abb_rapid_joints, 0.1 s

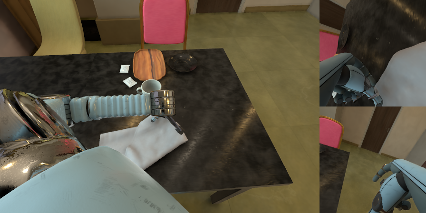R joints 35 46 -2 102 66 -76 8, 576 -196 1035, -10 24 -97, 91 42 0, 73, tips 16 23 126, 16 155 127, 7 69 82, -9 63 71, -21 61 63. L joints 9 51 -31 124 11 -97 48, 374 310 802, -42 31 -85, -89 -29 34, 13, tips 17 -62 127, 16 -114 127, 7 -70 82, -10 -63 72, -21 -61 62. Torso joints 419. Head 41 53. Camera 95 49 1369, 46 40 -80, 66 -75 0
T_ROB_R: MoveAbsJ [34.8,45.9,-1.7,101.9,66.3,-76.4,7.5], vmax, fine, tool0;
T_ROB_R: g_MoveTo 72.8;
T_ROB_R: Set_thumb [16.0,22.8,126.4];
T_ROB_R: Set_index [16.2,155.4,127.2];
T_ROB_R: Set_middle [6.9,68.9,81.6];
T_ROB_R: Set_ring [-9.2,62.9,71.4];
T_ROB_R: Set_little [-20.6,60.8,63.0];
T_ROB_L: MoveAbsJ [9.5,51.1,-31.3,124.5,10.6,-97.4,47.9], vmax, fine, tool0;
T_ROB_L: g_MoveTo 13.4;
T_ROB_L: Set_thumb [16.9,-62.1,127.3];
T_ROB_L: Set_index [16.2,-114.4,127.4];
T_ROB_L: Set_middle [6.6,-69.7,81.6];
T_ROB_L: Set_ring [-9.7,-62.8,71.7];
T_ROB_L: Set_little [-20.7,-60.8,62.4];
Set_torso [419.4];
Set_head [41.0,52.8];

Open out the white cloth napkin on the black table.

T_ROB_R: g_MoveTo 72.9;
T_ROB_R: Set_thumb [16.0,21.9,126.4];
T_ROB_R: Set_index [16.6,155.3,127.3];
T_ROB_R: Set_middle [6.9,69.1,81.6];
T_ROB_R: Set_ring [-9.6,62.8,71.6];
T_ROB_R: Set_little [-19.8,60.8,62.7];
T_ROB_L: MoveAbsJ [9.4,51.0,-31.5,124.1,10.3,-97.0,47.9], vmax, fine, tool0;
T_ROB_L: g_MoveTo 11.8;
T_ROB_L: Set_thumb [16.0,-63.6,127.1];
T_ROB_L: Set_index [15.5,-114.5,127.4];
T_ROB_L: Set_middle [7.0,-68.8,81.7];
T_ROB_L: Set_ring [-10.0,-62.9,71.5];
T_ROB_L: Set_little [-20.4,-60.8,62.8];
